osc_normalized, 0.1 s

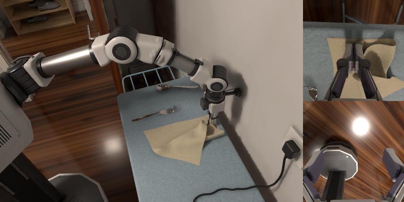R 679 -247 899, 0 0 -100, 0 -100 0, 96. L 653 538 903, -1 0 -100, 70 -71 -1, 2. Camera 840 -56 1701, -42 53 -74, 85 51 -11

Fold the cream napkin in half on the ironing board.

[0.000, 0.000, 0.000, 0.000, 0.000, 0.000, -1.00, -0.020, 0.018, 0.002, -0.002, -0.004, 0.000, 0.65]
